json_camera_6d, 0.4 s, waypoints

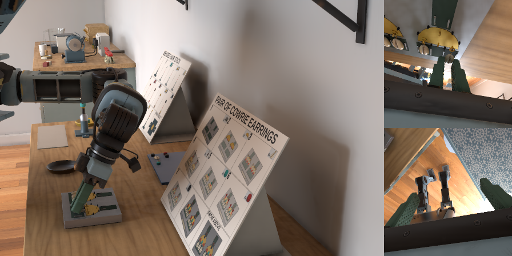R -454 18 1045, 2 97 26, -25 25 -94, 110. L -257 173 1254, -46 88 11, 25 25 -94, 14. Base. Camera 530, -2 -97 -26
{"right": {"position": [-0.454, 0.018, 1.045], "rotation": [0.969, 0.046, -0.243, -0.247, 0.253, -0.936], "gripper": 0.110}, "left": {"position": [-0.257, 0.173, 1.254], "rotation": [0.852, 0.402, 0.335, 0.251, 0.248, -0.936], "gripper": 0.014}, "base": [0.000, 0.000, 0.000]}

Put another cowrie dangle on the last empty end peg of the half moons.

{"right": {"position": [-0.454, 0.019, 1.045], "rotation": [0.969, 0.047, -0.243, -0.247, 0.253, -0.935], "gripper": 0.110}, "left": {"position": [-0.257, 0.177, 1.255], "rotation": [0.853, 0.401, 0.335, 0.252, 0.247, -0.936], "gripper": 0.029}, "base": [0.000, 0.000, 0.000]}
